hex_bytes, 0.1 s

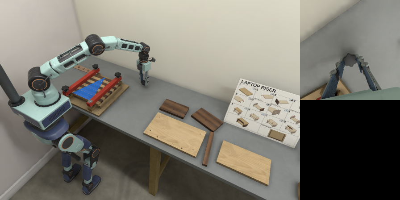R -32 932 1207, 1 100 -1, 70 -1 -71, 42. Base. Camera 991, 1 68 73, 100 -2 0

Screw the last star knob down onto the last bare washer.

75F7D772B80E7FB6CFC43800800800
